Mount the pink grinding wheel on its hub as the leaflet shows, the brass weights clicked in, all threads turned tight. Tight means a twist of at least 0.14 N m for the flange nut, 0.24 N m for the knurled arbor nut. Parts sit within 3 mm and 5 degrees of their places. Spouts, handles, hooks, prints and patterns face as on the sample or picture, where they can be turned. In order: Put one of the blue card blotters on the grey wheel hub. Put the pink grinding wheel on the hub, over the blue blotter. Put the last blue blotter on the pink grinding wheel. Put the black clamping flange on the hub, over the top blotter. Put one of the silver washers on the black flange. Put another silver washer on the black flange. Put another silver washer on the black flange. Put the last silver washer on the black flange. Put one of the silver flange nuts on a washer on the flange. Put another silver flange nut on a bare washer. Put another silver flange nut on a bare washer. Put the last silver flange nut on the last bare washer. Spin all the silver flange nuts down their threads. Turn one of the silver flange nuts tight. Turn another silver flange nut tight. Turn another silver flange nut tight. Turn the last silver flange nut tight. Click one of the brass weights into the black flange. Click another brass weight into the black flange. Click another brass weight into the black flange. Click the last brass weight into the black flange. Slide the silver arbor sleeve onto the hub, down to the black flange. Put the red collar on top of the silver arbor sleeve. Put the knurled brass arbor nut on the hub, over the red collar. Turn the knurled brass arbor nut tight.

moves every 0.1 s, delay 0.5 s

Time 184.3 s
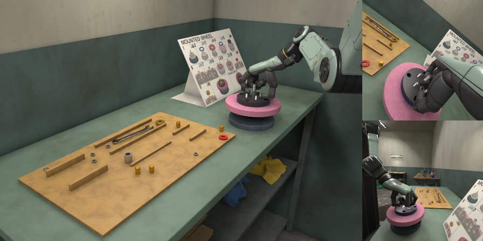C524 R569599524490600502421491560025t522525629i522588631m508552589r487548580e594547423

R499495500
R499489500500502500500t501499500
R500487500500507499500t500500499
R501490500500512499500
R501495500500515499500t500501500
R501498500500517498500
R502500500499517498500
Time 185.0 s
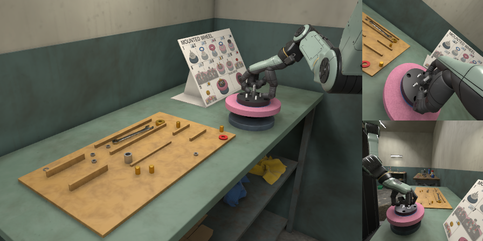C524 R569597524490600502421491561026t522524629i522588631m508552589r487548580e594547423

R502500500499517498500
R502500500500517498500t500499500
R502500500500517498500
R502500499499517499500
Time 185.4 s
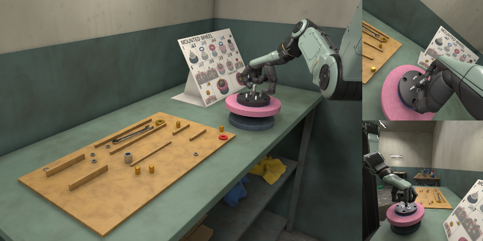C524 R570594524493600504434492575026t522525628i522588631m508552589r487548580e592550418

R502499500499516499500
R501500500499513499500
R501500500499509499500
R501500500500505499500
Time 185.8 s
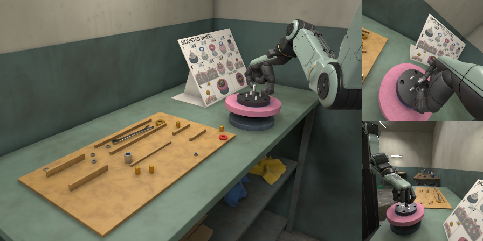C524 R571594524497600504456495590026t522525629i522588631m508552589r487548580e590553413

hold
hold
hold
Rt500503500i501496500
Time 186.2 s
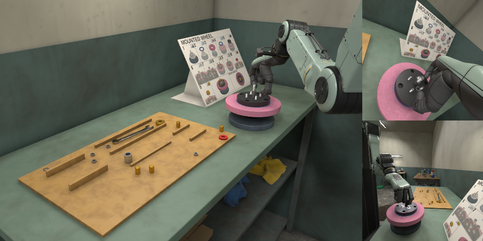C524 R572594524498600503477497597026t522524629i522588631m508552589r487548580e588554410

Rt500505500i501495500
Ri501495500
Rt500504500i500495500
hold
Rt500502500
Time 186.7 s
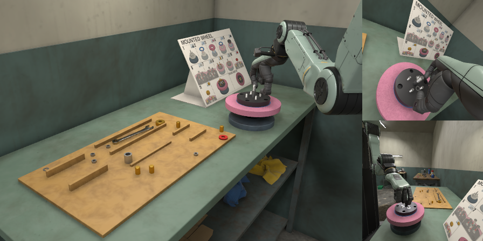C524 R572594524499600503480497598026t522524629i522588631m508552589r487548580e587554409

Rt500502500
Rt500501500
Rt500500499i500497499m500500499r500500499
Rt499500500i500499500m500500501r499500500
